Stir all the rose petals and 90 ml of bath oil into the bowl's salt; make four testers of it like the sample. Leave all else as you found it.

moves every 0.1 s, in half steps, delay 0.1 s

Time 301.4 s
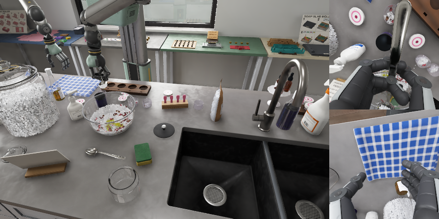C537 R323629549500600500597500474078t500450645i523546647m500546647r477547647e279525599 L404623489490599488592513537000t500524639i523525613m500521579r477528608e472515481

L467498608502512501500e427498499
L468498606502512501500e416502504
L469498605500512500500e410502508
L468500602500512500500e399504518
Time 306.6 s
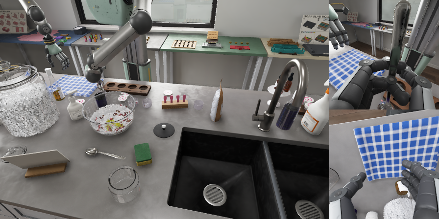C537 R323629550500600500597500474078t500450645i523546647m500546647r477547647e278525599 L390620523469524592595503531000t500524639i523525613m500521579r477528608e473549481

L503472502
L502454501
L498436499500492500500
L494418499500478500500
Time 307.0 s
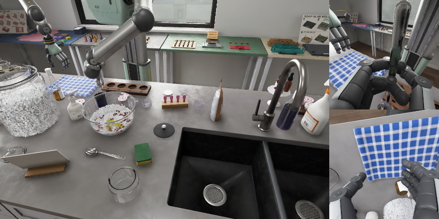C537 R323629549500600500597500474078t500450645i523546647m500546647r477547647e278525599 L390611523467524591594503533000t500524639i523525613m500521579r477528608e479546481

L491408495500468500500e599492521
L493404492500464500500e597488524
L500420472500464500500
L513458438500464500500
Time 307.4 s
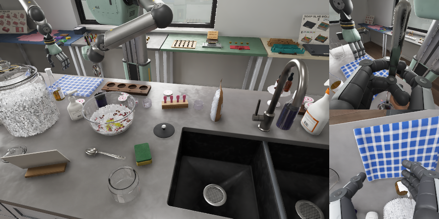C537 R324629550500600500597500474078t500450645i523546647m500546647r477547647e278525599 L388592520445524580583503556000t500524639i523525613m500521579r477528608e500543487

L523490414500464500500
L527498402500462500500
L530498402500462500500
L532498405500464500500
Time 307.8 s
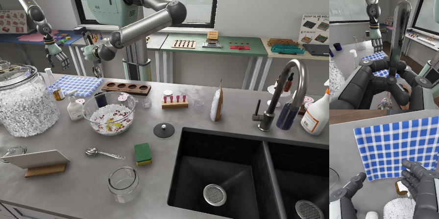C537 R323629549500600500597500474078t500450645i523546647m500546647r477547647e279525599 L394590498425525561564503577000t500524639i523525613m500521579r477528608e514543494

L531498407500464500500
L530496404500462500500
L531496403498462499500
L534496402498462499500
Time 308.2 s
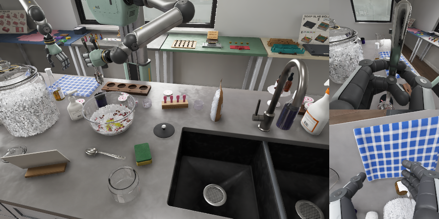C537 R324629550500600500597500474078t500450645i523546647m500546647r477547647e278525599 L401590476411525538540503591000t500524639i523525613m500521579r477528608e522543500

L532502405500464500500e519494516
L525514413500464500500
L513532422498466499500
L495560437498470499500
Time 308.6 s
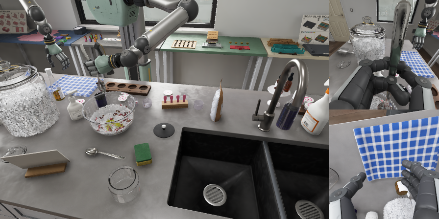C537 R324629549500600500597500474078t500450645i523546647m500546647r477547647e279526599 L407593456404525514515503599000t500524639i523525613m500521579r477528608e525543502

L483580446500470500500
L481590449500470500500
L482588459498474499500
L485582478498484496500
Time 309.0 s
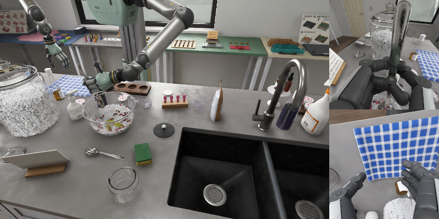C537 R323629549500600500597500474078t500450645i523546647m500546647r477547647e279526599 L403612443404525494494503600000t500524639i523525613m500521579r477528608e518553499

L492574493499492495500e468532488
L498566503499498490500e472518488
L507554508499500481500
L519538516498500471500
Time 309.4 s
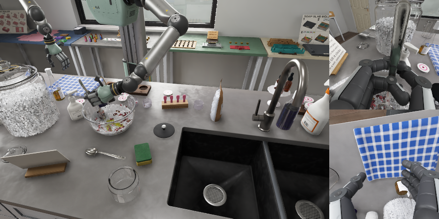C537 R324629549500600500597500474078t500450645i523546647m500546647r477547647e278525599 L403627442406533491492504600000t500524639i523525613m500521579r477528608e513557497

L527526518498500464500
L524524519497500461500
L517526515497500461500
L510530511499502462500
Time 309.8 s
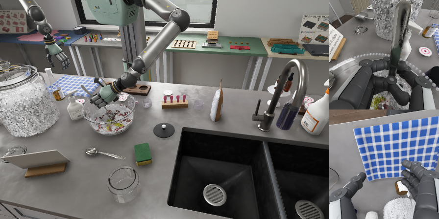C537 R324629550500600500597500474078t500450645i523546647m500546647r477547647e278525599 L408633445417554489492507599000t500524639i523525613m500521579r477528608e515552497

L508530507499502462500
L507532504497500461500
L511532502497500461500
L520526502499500462500e460484474
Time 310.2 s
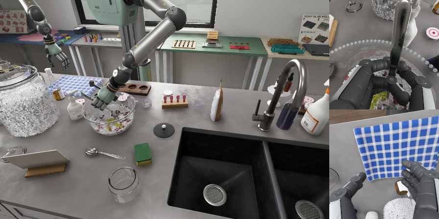C537 R323629549500600500597500474078t500450645i523546647m500546647r477547647e279525599 L410642446437577489495511599000t500524639i523525613m500521579r477528608e509549492

L527516502499500462500e460478474
L527506502497500461500
L522496501497500461500
L516486500499500462500
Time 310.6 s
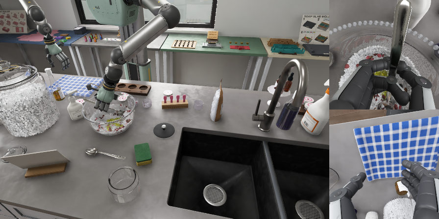C537 R324629549500600500597500474078t500450645i523546647m500546647r477547647e278525599 L416645446461591488498512599000t500524639i523525613m500521579r477528608e501545487

L508474498499500462500
L498462499497502461500
L485448498498502464500
L471434497499500467500e397456474
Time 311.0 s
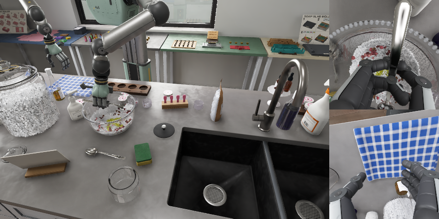C537 R323629549500600500597500474078t500450645i523546647m500546647r477547647e279525599 L416638445487598487502513599000t500524639i523525613m500521579r477528608e487539482

L476430493498496471500
L506440482499492478500
L545458478500486484500
L582476478502480489500
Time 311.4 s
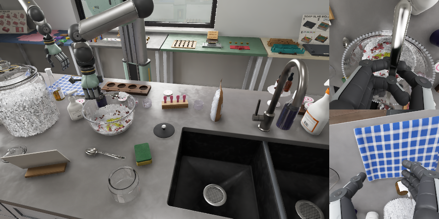C537 R323630550500600500597500474078t500450645i523546647m500546647r477547647e278525599 L417626441505599487499513599000t500524639i523525613m500521579r477528608e477531480

L603490486501478494500
L608496498499478497500
L608498505500476500500
L608498510500476500500
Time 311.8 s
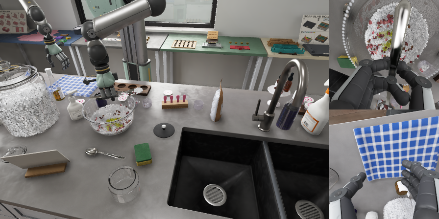C537 R324629549500600500597500474078t500450645i523546647m500546647r477547647e278525599 L441625440509599489481513597000t500524639i523525613m500521579r477528608e493531483

L608498510501478498500e574492527
L608498510501478498500
L606496509501476498500
L607496511498476499500
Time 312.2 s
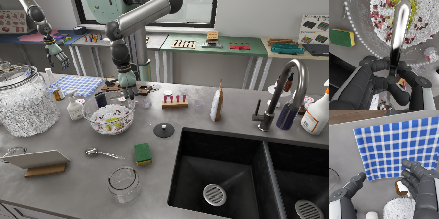C537 R323629550500600500597500474078t500450645i523546647m500546647r477547647e278525599 L464625442511599491464513593000t500524639i523525613m500521579r477528608e510530491

L607496511498478499500
L609496512501478498500
L607498511501478498500
L607498511500478500500
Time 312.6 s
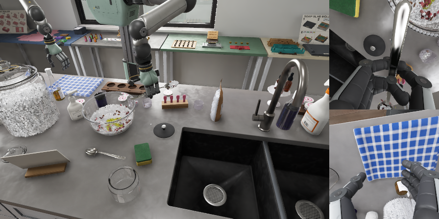C537 R324629549500600500597500474078t500450645i523546647m500546647r477547647e278525599 L488625444512599493449513585000t500524639i523525613m500521579r477528608e524532501

L606500513500478500500
L605504515499480497500
L604512517499480497500
L601520517500480500500
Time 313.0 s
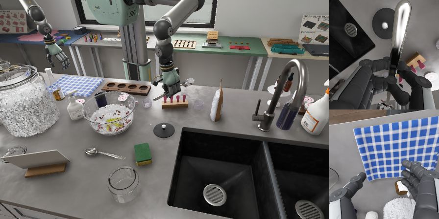C537 R324629549500600500597500474078t500450645i523546647m500546647r477547647e278525599 L512627447514599494436513576000t500524639i523525613m500521579r477528608e534533511

L582538513499484502500
L542570508495492504500
L511590504492496507500
L498588503490498508500
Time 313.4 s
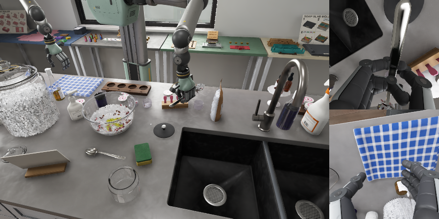C537 R324629549500600500597500474078t500450645i523546647m500546647r477547647e278525599 L524641448511599492430513570000t500524639i523525613m500521579r477528608e537535515

L495570504493500508500
L495544504494502506500
L498520503
L500506504
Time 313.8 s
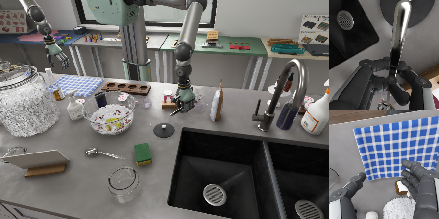C537 R324629549500600500597500474078t500450645i523546647m500546647r477547647e278525599 L524652448507599488430513570000t500524639i523525613m500521579r477528608e536537514

hold
L496496502
hold
hold
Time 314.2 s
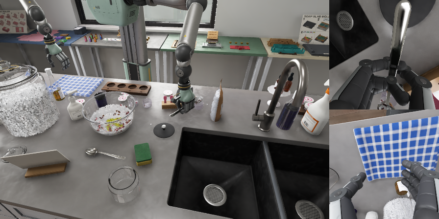C537 R324629549500600500597500474078t500450645i523546647m500546647r477547647e279525599 L523653448507599488430513570000t500524639i523525613m500521579r477528608e536537514

hold
L496496502
L495496504
hold
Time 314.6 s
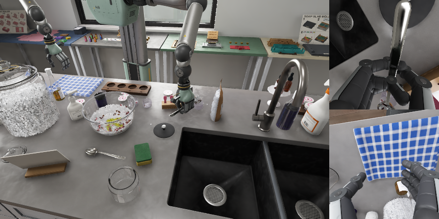C537 R324629549500600500597500474078t500450645i523546647m500546647r477547647e279525599 L523652448507599488430513570000t500524639i523525613m500521579r477528608e536537514

hold
hold
hold
hold
